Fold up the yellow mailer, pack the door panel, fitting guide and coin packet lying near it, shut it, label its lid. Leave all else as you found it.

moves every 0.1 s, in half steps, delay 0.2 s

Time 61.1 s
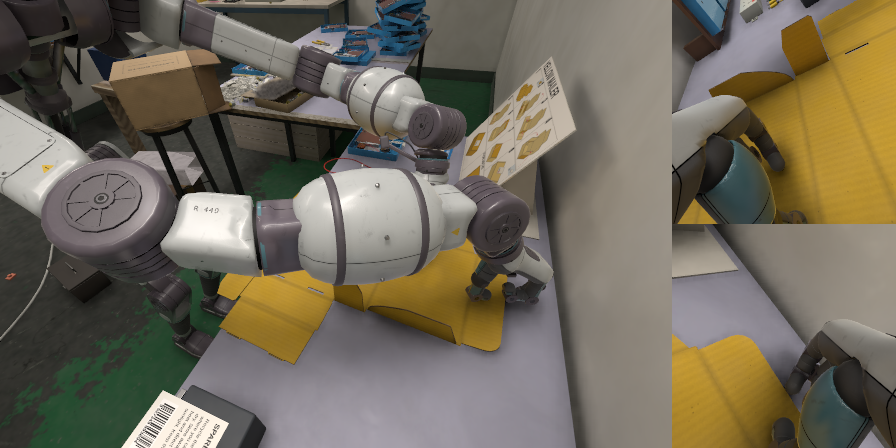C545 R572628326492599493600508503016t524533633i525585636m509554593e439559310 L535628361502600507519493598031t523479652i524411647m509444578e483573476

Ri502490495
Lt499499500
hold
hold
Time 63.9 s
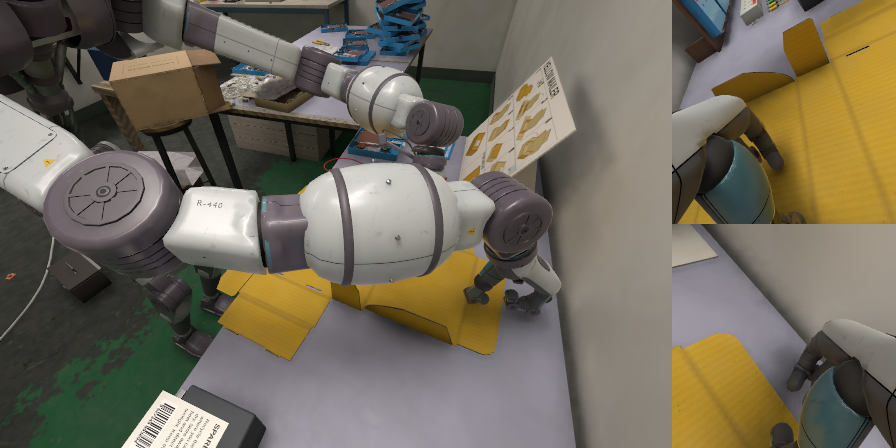C545 R569626321481598498598519490025t524527633i525590635m509554593e440556310 L532627363501600506518494598033t522479652i522407648m509444578e482574481

L457500525t500497499i500503499
hold
hold
R501504498500500500500 Li500499500
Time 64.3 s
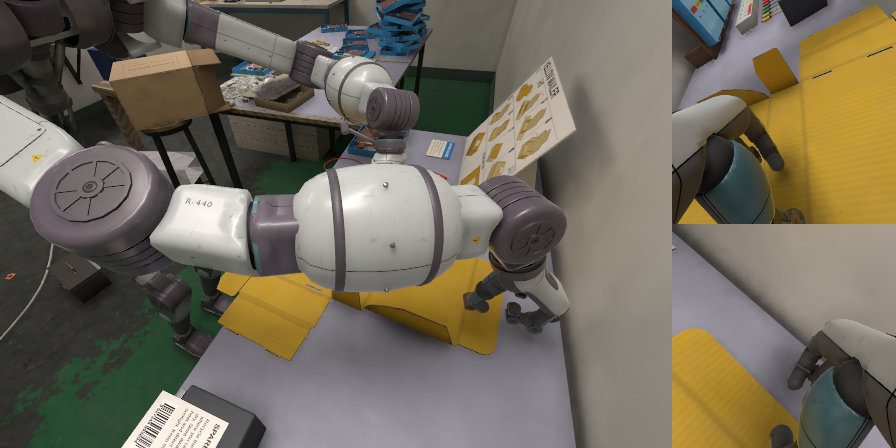C545 R566623315478597505595523478027t524525633i525591635m509554593e440555309 L516624372502600505512495599028t522475651i523410648m509444578e477574497

Li500499500
R499498502 L497498501
R498504499501500504500 L481498510500498500500t501501500
R497510497502502511500 L460498522500496500500
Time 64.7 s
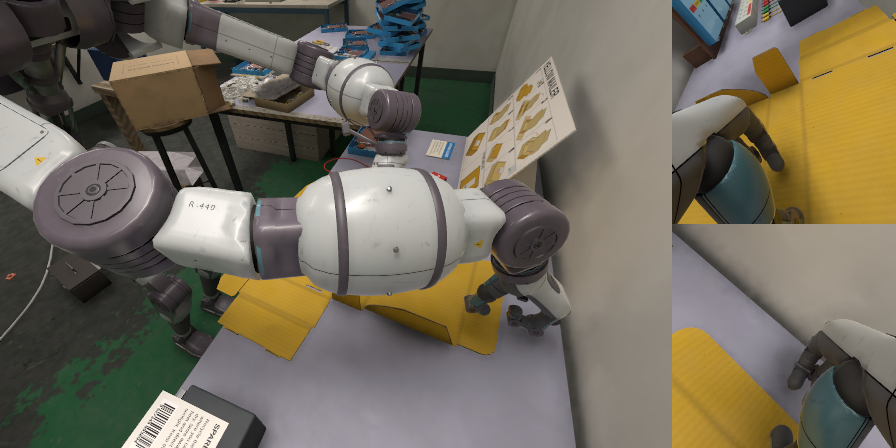C545 R567624315478597505595523478027t524525633i525591635m509554593e440554309 L517624371501600505513495599027t522474651i523410648m509444578e478574497

R494514498505502515500 L444500533500494500500
R494512500505502515500 L439496536500494500500
R494508500502502511500 L428494542500492500500
R497504501 L413492548500492500500
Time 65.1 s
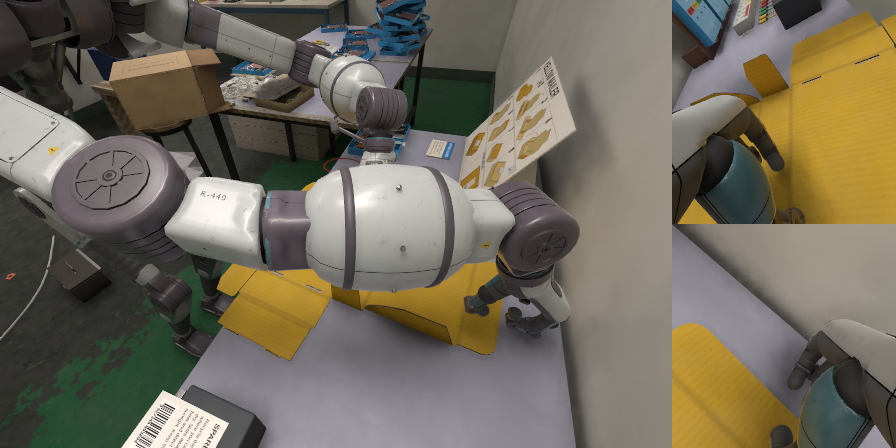C545 R566625314472596507593529478027t524525633i525591635m509554593e443553314 L510624375501600505510495599028t523475651i523410648m509444578e475575503

L405492553499490502500e466488577
R500500500500500500500 L402490554499490502500e467484575
R500500500 L403490557499492502500e464484572
L403492557501492503500e461486569
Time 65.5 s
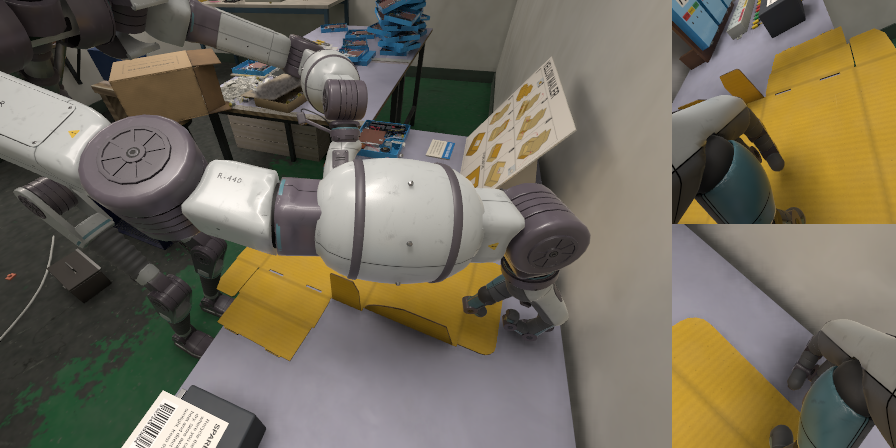C545 R565626314467594508591534477027t524525633i525591635m509554593e446551320 L492622384501600505504495600028t523475651i523410648m509444578e468574517

L404492555501490503500e460484566
L405494553500490500500e461482563
L425510543500494500500e466490549
L452530528
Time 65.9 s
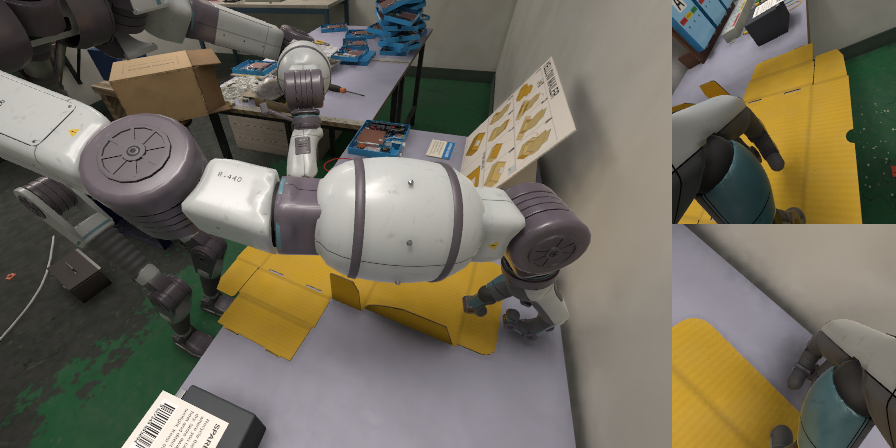C545 R565626314467594508591534477027t524525633i525591635m509554593e446551320 L472620396500600505497495600028t523475651i523410648m509444578e460570532

L476542513501498503500
L492542504
L500536500
L502528501
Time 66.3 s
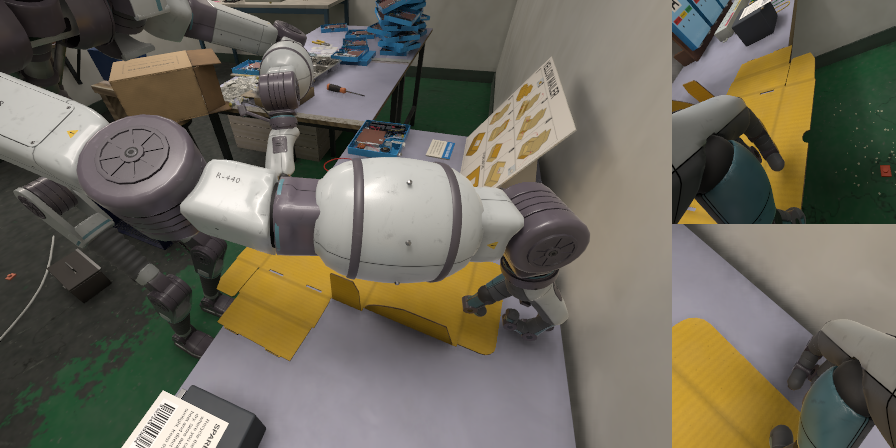C545 R565626314467594508591534477027t524525633i525591635m509554593e446552320 L460625402500600505493495600028t523475651i523410648m509444578e453571539

L499518502
hold
hold
Lt500501501
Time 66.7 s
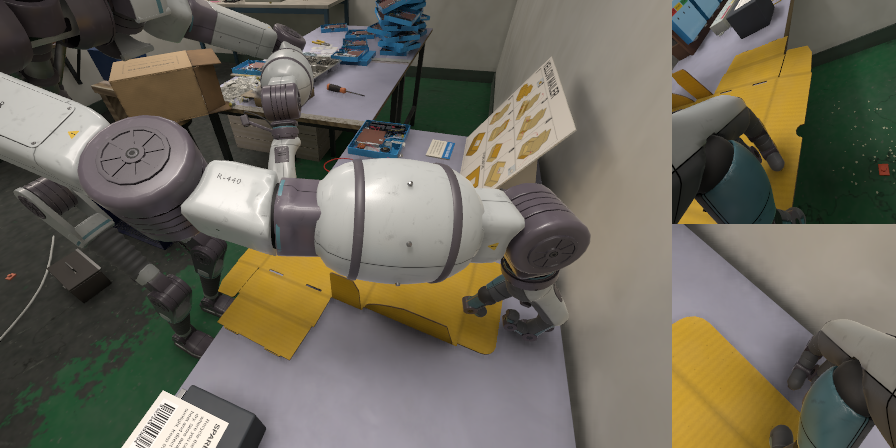C545 R565626314467594508591534477027t524525633i525591635m509554593e446551320 L460630402500600505493495600028t523475651i523410647m509444578e452572539

Li500499501
hold
L500504500
L500508500i500500501
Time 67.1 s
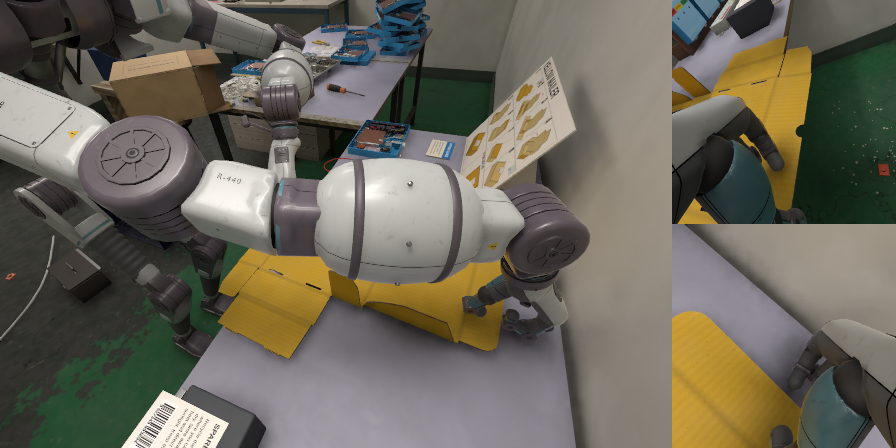C545 R565626314467594508591534477027t524525633i525591635m509554593e446552320 L460630402500600505493495600029t523476652i523410647m509444578e452572539

L500510500t500499499i500500501
Li499500500
Lt500499500i500500499
Li500499500
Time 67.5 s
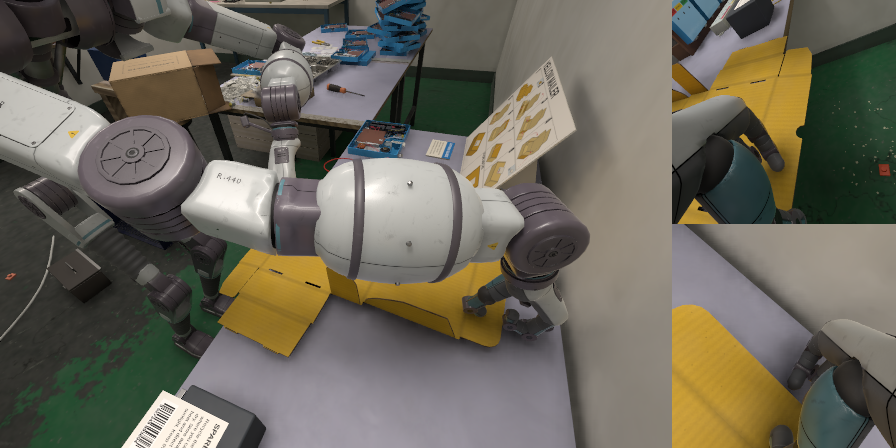C545 R565626314467594508591534477027t524525633i525591635m509554593e446552320 L460630402500600505493495600028t523476652i523410648m509444578e452572539

hold
Lt500501500
L502506501i500499501
L502510501
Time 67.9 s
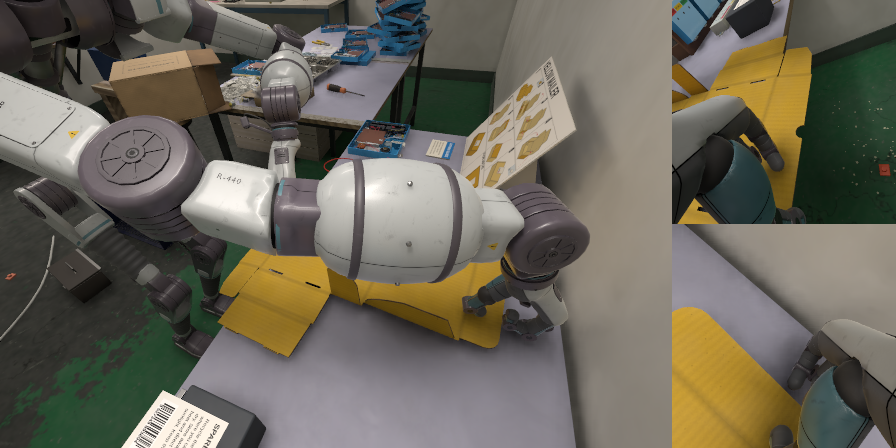C545 R565626314467594508591534477027t524525633i525591635m509554593e446552320 L460631402500600505493495600028t523475651i523410647m509444578e452572539

Li500498501
hold
R495502502
R487502506 Lt500501500
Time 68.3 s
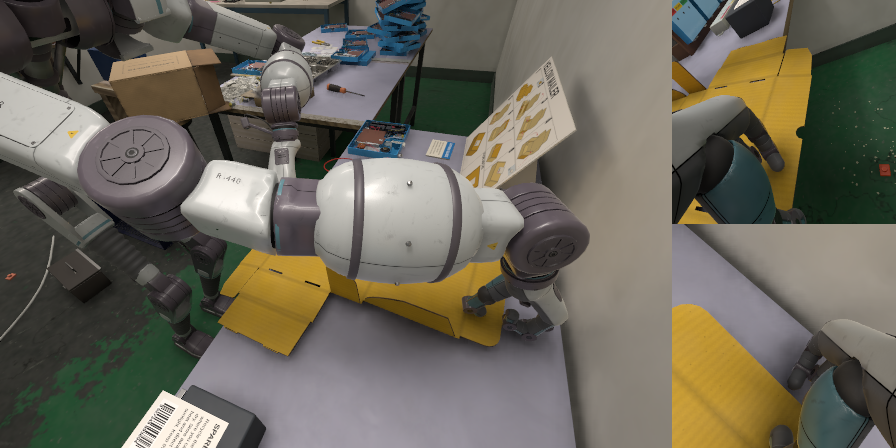C545 R565626314467594508591534477027t524525633i525591635m509554593e446552320 L460631402500600504493496600028t522476651i523411647m509444578e452573539

R480502508
R476502508
R473502512
R474502514
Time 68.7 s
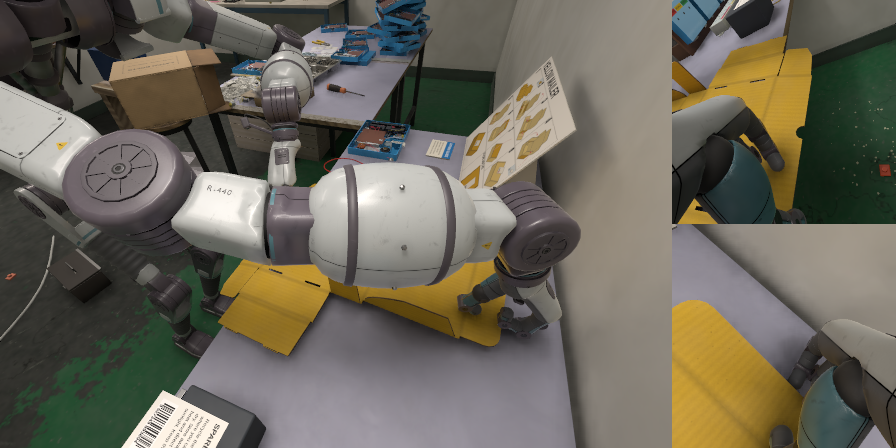C545 R563626315467594508591534477027t524525633i525591635m509554593e443554314 L460631402500600504493496600029t522476651i523410647m509444578e452573539

R481500510
hold
Li499497501
Ri500498499
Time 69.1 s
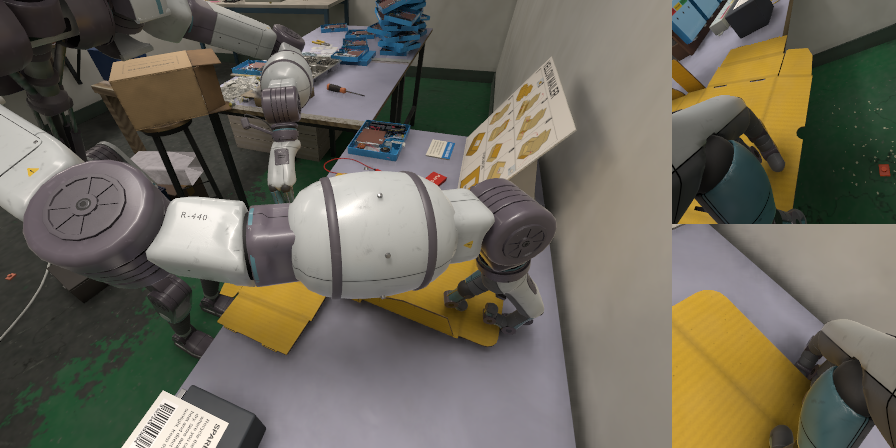C545 R557626318467594508591534477028t524525633i524593635m509555593e438557306 L460631402500600504493496600029t522477651i524411647m509444578e452573539

Rm500499499 Li499497501
Ri500497499 L502496501
L502484501
L502466501
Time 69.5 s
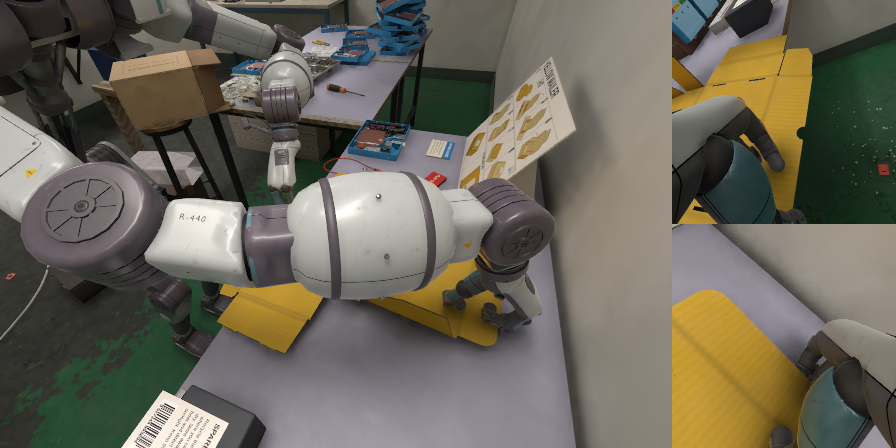C545 R557626318467594508591534477028t524525633i524592635m509554593e438557306 L460631402500600505493495600029t522477651i523411647m509444578e452573539

L497448501t500499500i500499500
L500434500500502500500t500498500
Rm499501501 L510432495500504500500i500501500
L540450478500508500500
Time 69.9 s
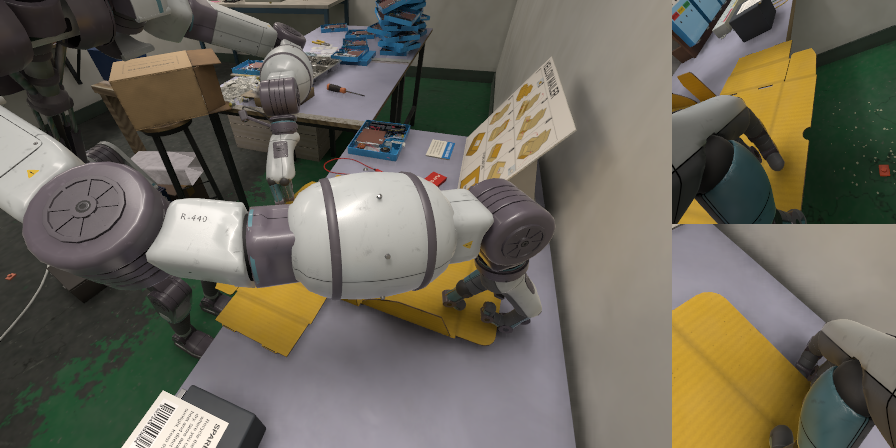C545 R557627318466594508591535477027t524525633i525591635m509553592e438557306 L459623402500600505493495600029t522476651i523409648m509444578e454569539

L570476459499510502500e540498453
Rm500501501 L593494446499512502500e545506438
L601498442499512502500
L597498443500512500500
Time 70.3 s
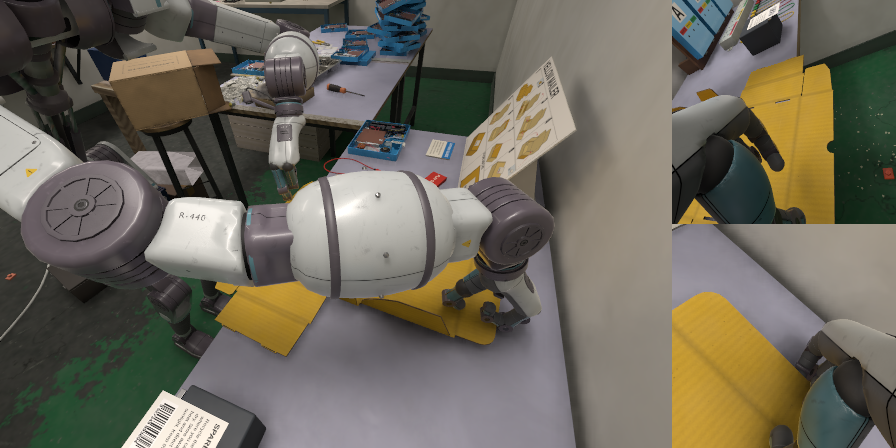C545 R557626318467594508591534477027t524525633i525591635m508554592e438557306 L467615398501600504498496600028t523475651i523410648m509444578e459568535

Rm501501501 L597496443500512500500
L597496443498512499500
L598498444498512499500
L598498444499512497500e539498420
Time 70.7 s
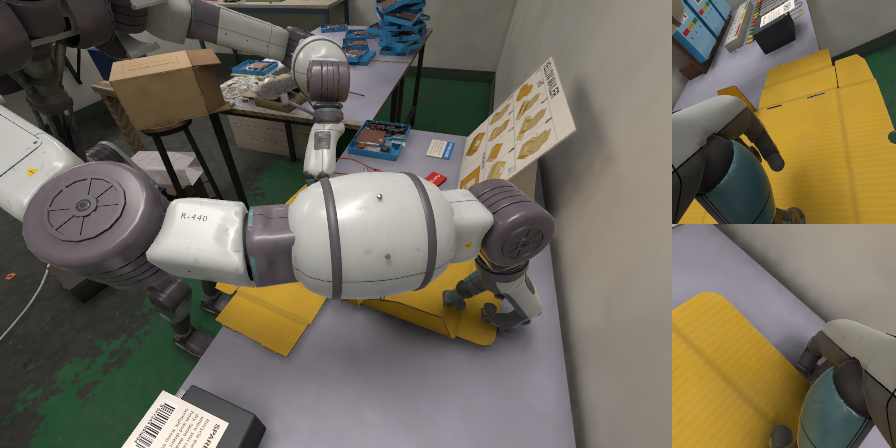C545 R557627318467594508591534477027t524525633i525591635m508555593e438557306 L488614387500600504507496600028t522475651i523410648m509444578e468570520

L597498443499512497500e538494418
Rm500499500 L597498443499512497500e535494413
L597498443498512499500e532494410
L597496443498512499500
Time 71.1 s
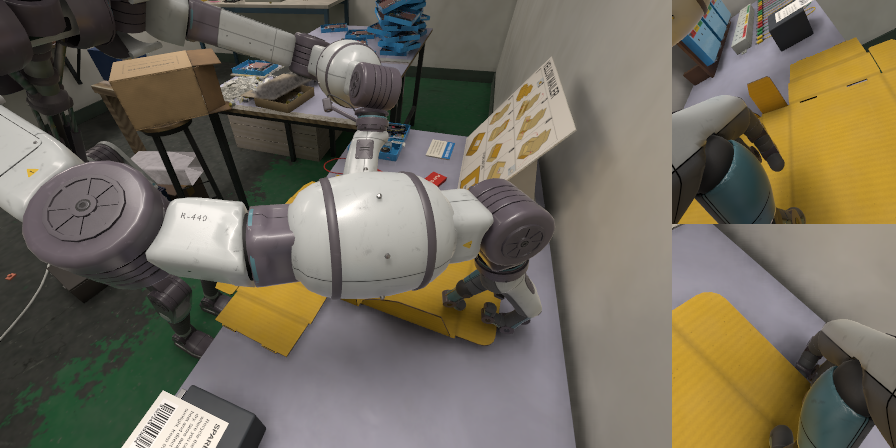C545 R557627318467594508591534477027t524525633i525591635m509555593e438557306 L509613375500600503517497599028t522475651i523410648m509444578e477571503

Rm499500500 L596498445501510498500
L582510453501510498500
L561528464499508497500
L535546480
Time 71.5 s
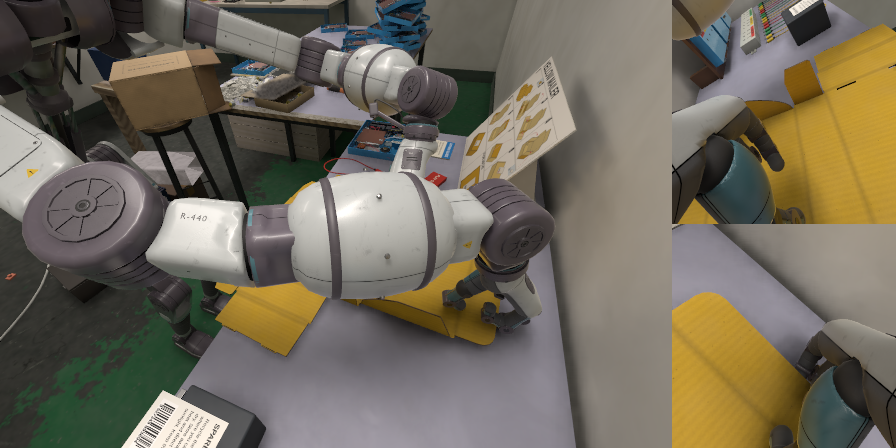C545 R557627318467594508591534477027t524525633i525590635m509554593e438557306 L529613364500600503525498597028t522475651i523410648m509444578e484569483

Ri500500499 L515552493
R499498502 L502548501
R497498501 L499538502e495510502
R497500501 L497524501501500498500
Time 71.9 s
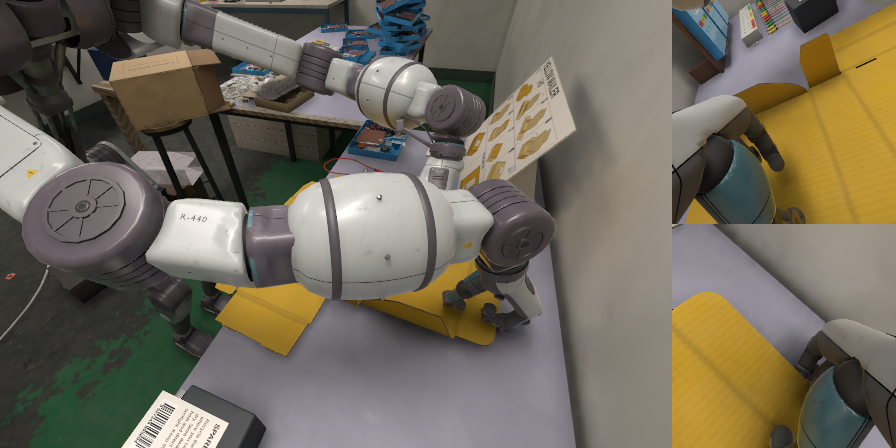C545 R557627318467594508591534477027t524525633i525590635m508554593e438557306 L538621359500600502529498596028t522475651i523410648m509444578e485571472

hold
Rm501500501
hold
hold
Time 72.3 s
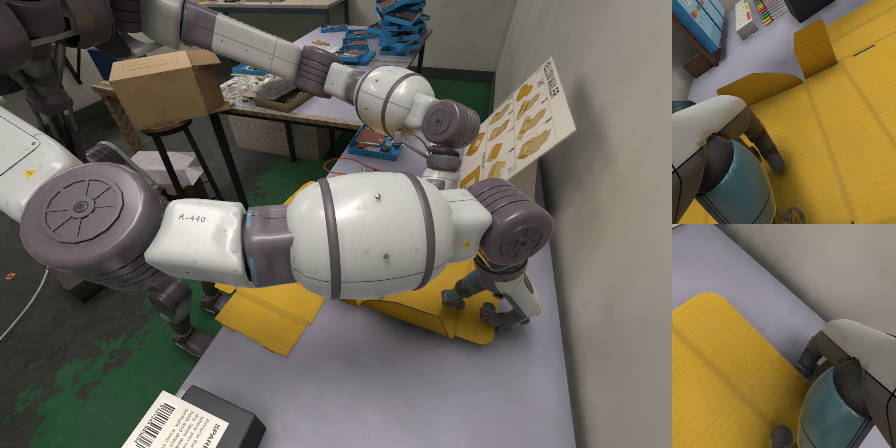C545 R557627318466594508591534477027t524525633i525591635m508554593e438557306 L538626359501600502529497596028t522475651i523410648m509444578e484572472

hold
R498498499
R497496501
R496492501m499500500
R496492501
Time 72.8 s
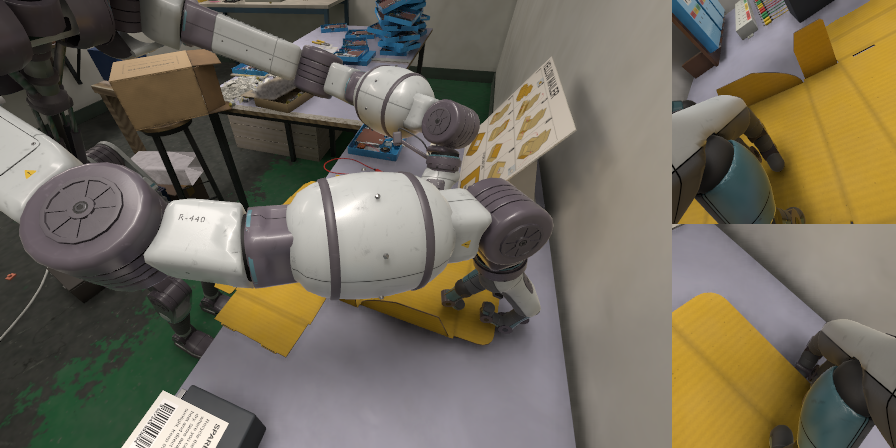C545 R557627318466594508591534477027t524525633i525591635m509554593e437557306 L538626359501600502529497596027t522475651i523410648m509444578e484572472

Ri500499500
Rm500500499
hold
hold
R499500502i500499499 L500506500
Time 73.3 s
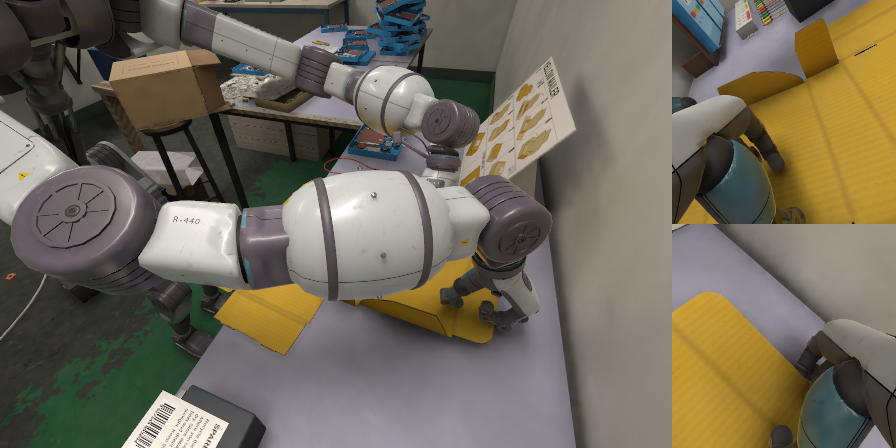C545 R556626318466594508591534477027t524525633i524592636m508555593e437557304 L538626359501600503529497596027t523475651i523410648m509444578e484572472

R497500501 L500510500
R497500503 L500514500
R497500503501500498500i500498499m500499500 L502514501
hold
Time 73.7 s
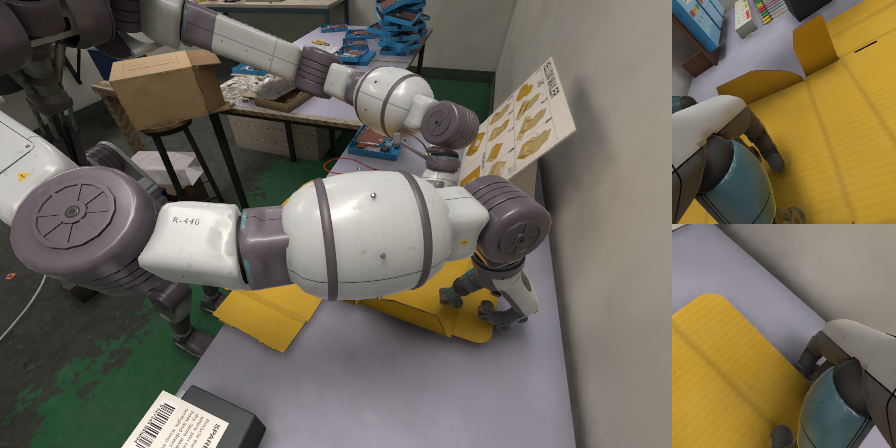C545 R556626318466594508591535477028t524525633i524592636m508555593e437557304 L538626359501600503529497596027t523475651i523410648m509444578e484572472

Ri501497498 L502512501
R503498503500500500500i501496498
hold
L502514501
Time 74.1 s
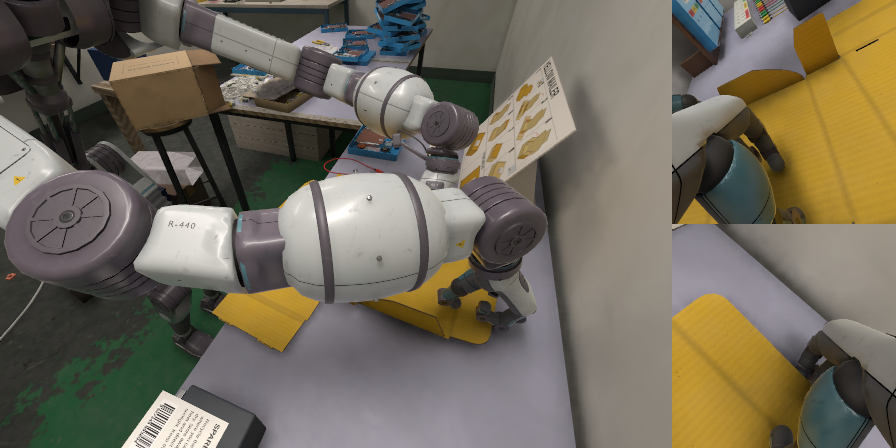C545 R555626318467594509591534477028t524525633i524593636m508554593e436558303 L538627359501600503529497596027t523475651i523410648m509444578e484572472

R501498503i501496498 L500526500502500501500
Rm501500500 L500542500504500499500
Ri501495497 L502552501504500499500
L501554503504500499500
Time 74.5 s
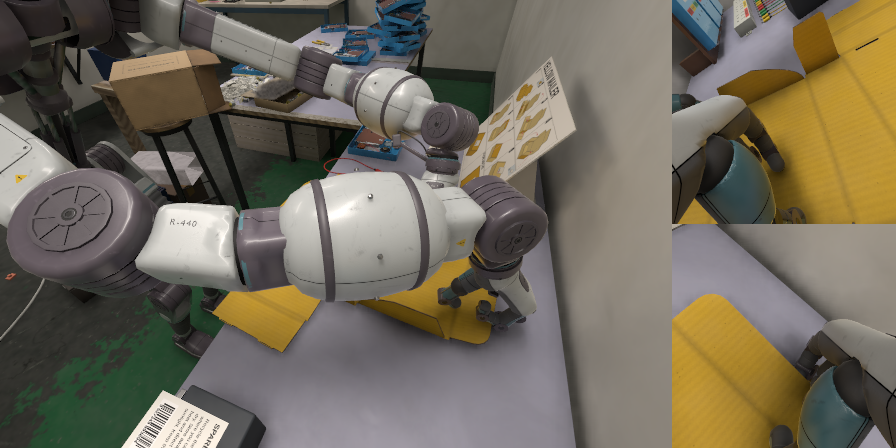C545 R555626318467594508591535477028t524525633i524593636m508554593e436557304 L538627359501600504529496596028t523475651i523411647m509444578e484572471

Ri501494497 L501552504t499499501
Li500497501
Rm499501501 Lt499499501i499496502
hold
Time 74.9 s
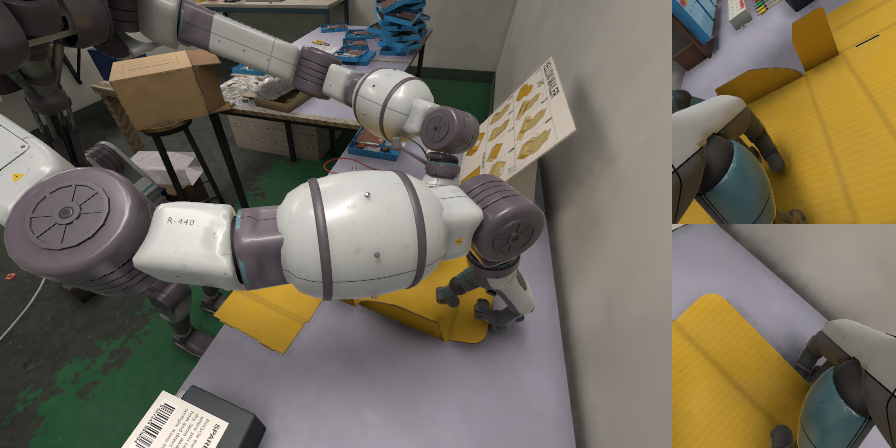C545 R555626319467594508591535477027t524525633i525592636m509554592e436558304 L538628358503600507528492596029t523477651i523412646m509444578e484572469

R506498500i501494496 L502552507t499500500i499495502
R502492501501502498500
R499482504501506498500i501493496
R494476504m500501502e488486473 L501550509t499500501
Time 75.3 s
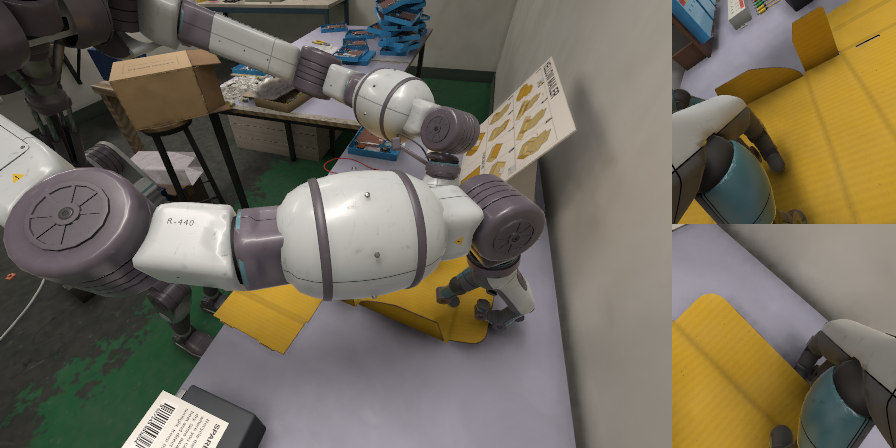C545 R554625319467594508591534477027t524525633i525592636m508554592e436558304 L538628358502600507528492596029t524478651i523413646m509444578e484572469

R489470507501500498500 L501548509i499494502
R479474512497494490500m500500501 Lt499501501
R469478516496488482500m500499499
R457490519496486475500
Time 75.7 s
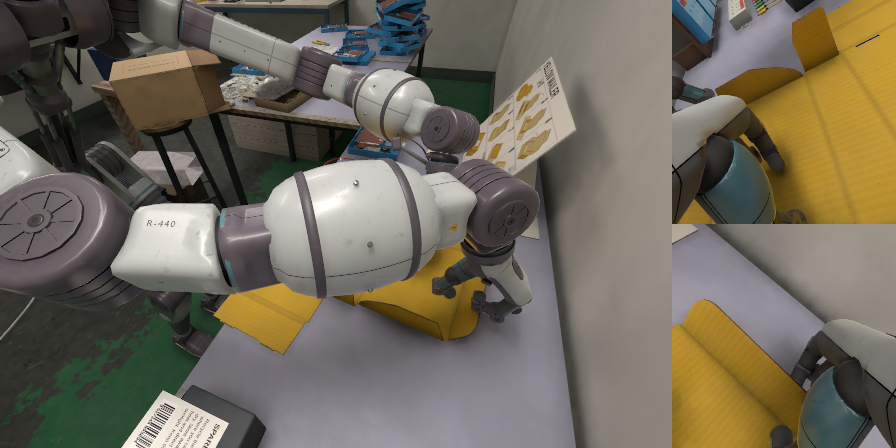C545 R551619321470595508592531476027t524525633i525590634m508555594e432556296 L538628358502600507528492596029t524477651i523412646m509444578e484572469

R452504521495486473500i500496499
R452522521495484477500
R457536521498482482500i500497500
R467550516501482492500e454524473
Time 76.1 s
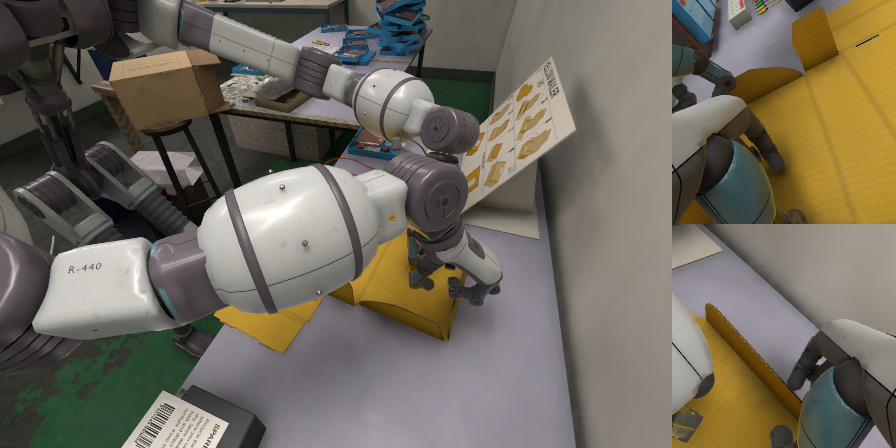C545 R543618324486599502597514483026t524525633i525590634m508554593e421560284 L538628358502600507528492596029t523477651i523412646m509444578e484572469

R477556511503484499500i500497500 Lt499502501i499494502
R490542503502490501500
R500526500i499500501
hold
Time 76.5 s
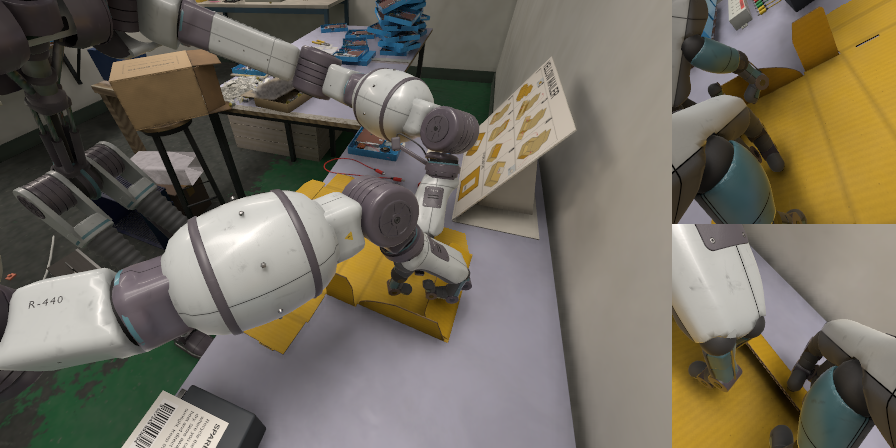C545 R536626327493600501600508495025t524525633i525587633m508554593e410565278 L538628358503600507528492596029t523477650i523412646m509444578e484572469

Ri499502502
R505514498
R505522498i499503502
R506524496i499504501
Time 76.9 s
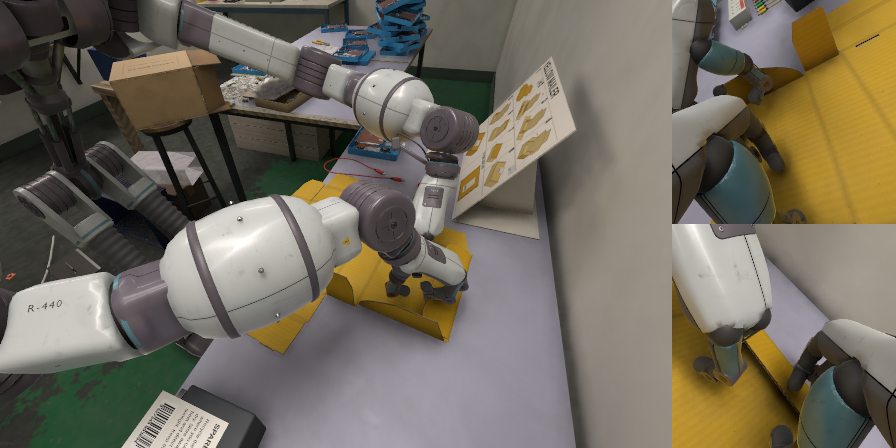C545 R535626327493600501600507495025t524525633i525588634m508554593e410566278 L538628358503600507528493596029t523477650i523412646m509444578e484572469

R516490491t499496505i497508506
R526448486t495493511i496511511
R526424486t497492513i495514515e520458497
R515430493t498495509e512460491 L502542507
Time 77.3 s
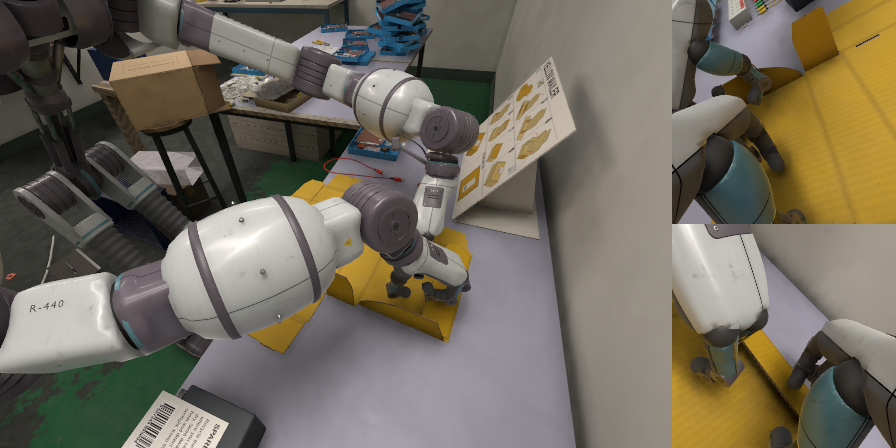C545 R537621326493600501600507495034t522521639i523597642m508554593e411564278 L538628358503600507528492596029t523477650i523412646m509444578e484572469

R485448507499506497500i498504505e490474480 L502518507t498504501i498492503m500501503
R456472523499510496500i499499502 L507492509t498510501i499491498m500502515
R439494529498512493500t500499500i501495498 L519484517494494500500t499506495i501495492
R441506530498512493500t501499500i501494497 L534480523492486499500t501498487i502502489
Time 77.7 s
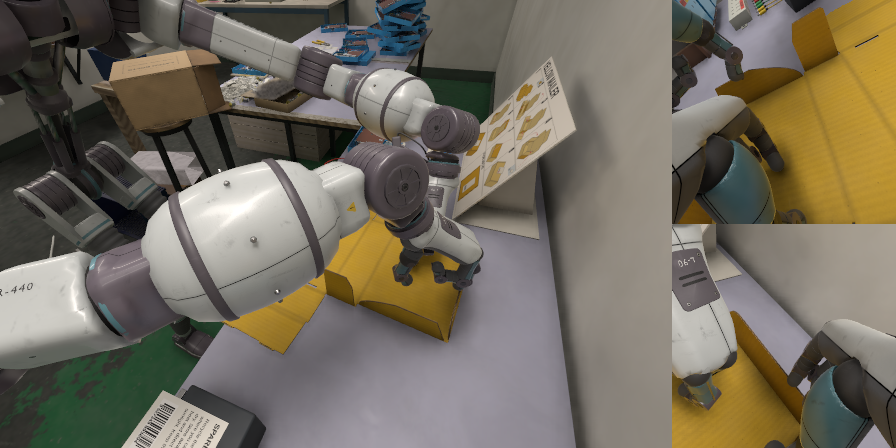C545 R536610327494600500600506493044t521516648i520607652m508554593e412559276 L538628359502600507529493596031t522479651i523410647m509445581e484572469

R453532524i501496497 L542490532489482500500t502492483i502507492
R476552515t499500500 L544496531489482502500t501492488i501509497
R489572507502500501500e488528504 L548504532489484502500t500492494i500502499
R499570502t499500500 L547502529491484501500t500492498i500503500
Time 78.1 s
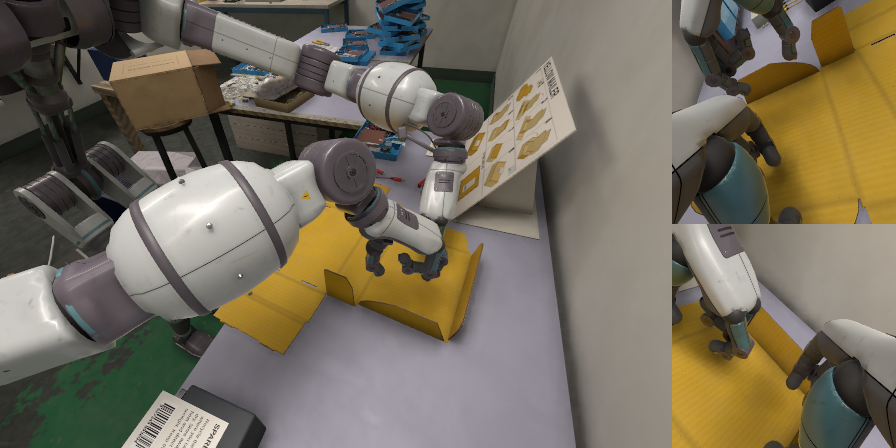C545 R525613332498600500599502486041t521516648i521600649m508554593e404562271 L545625364501600501519499598028t524477636i525411635m509446593e484572474

R498548499t501500500 L546500531491482501500t501500502i501504499m500500499e498498525
L544500531489482500500t501493498i502515495m500500497
L546502533489482500500t500499499i500501500m499500500
L542508530491484501500i500498501m500500501
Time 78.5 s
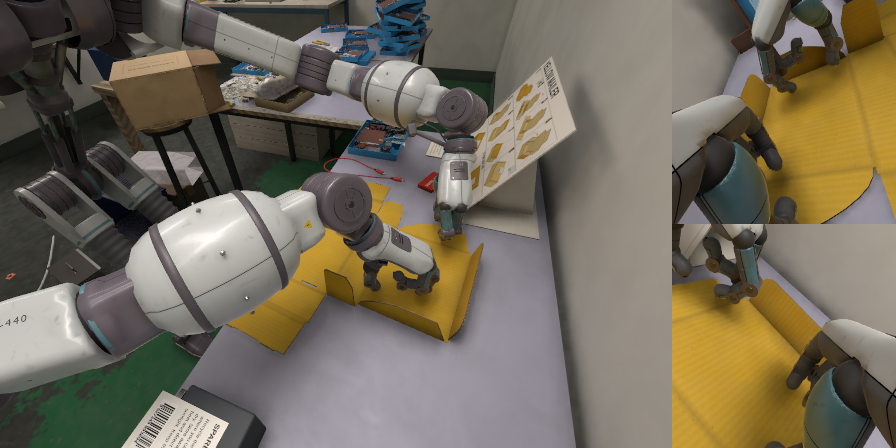C545 R525624332498600501599502486041t521516648i521600649m508554593e402567272 L556624371500600493505507600016t524470634i526420634m509446592e483572480

L532522522494488500500t500500501i499493503
L519536513496494499500
L507530505498496499500t500499500
hold
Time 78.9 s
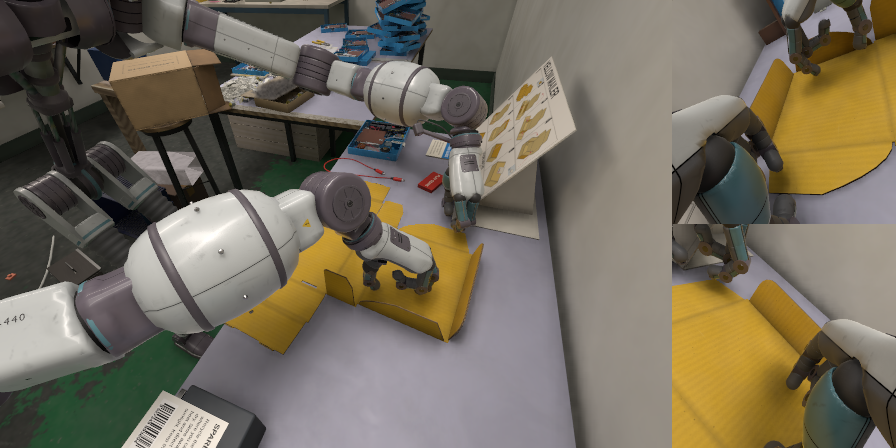C545 R525624332498600501599502486041t521516648i521600649m508554593e402567272 L563627375500599488497512599016t524468633i526417635m509446593e482574482

hold
hold
hold
hold
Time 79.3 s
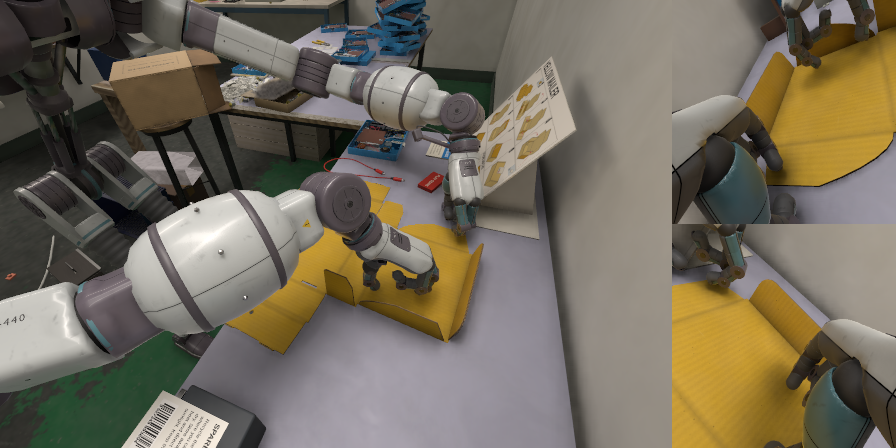C545 R525624332498600501599502486041t521516648i521600649m508554593e402567272 L563630375501599488496512599016t524467633i526416636m509446593e481575481

R500502500
R500504500 L500502500
hold
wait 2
R500504500
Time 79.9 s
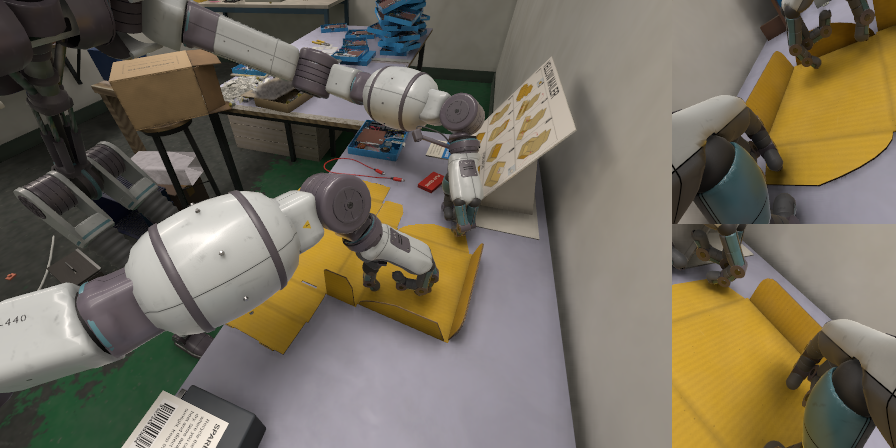C545 R525625332498600501599502486041t521516648i521600649m508554593e402567272 L563630375501599488496512599016t524467633i526416636m509446593e481576481

R500524500499500497500
R498542499499500496500
R498536499
R496526499
L503506499
